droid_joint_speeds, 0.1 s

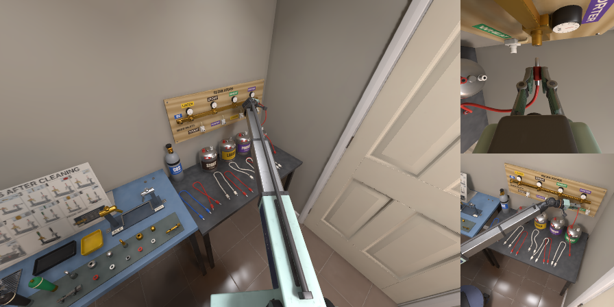R joints 1 98 265 272 -49 -37 -31, 1228 -129 424, 84 -47 -28, 18 -26 95, 15. Torso joints 603. Head -4 38. Camera 41 165 865, 78 -5 -62, -6 -100 0

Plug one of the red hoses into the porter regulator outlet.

[-0.01, 0.00, 0.008, 0.008, -0.01, -0.01, 0.01, 0.92, 0.000, 0.00, 0.00]
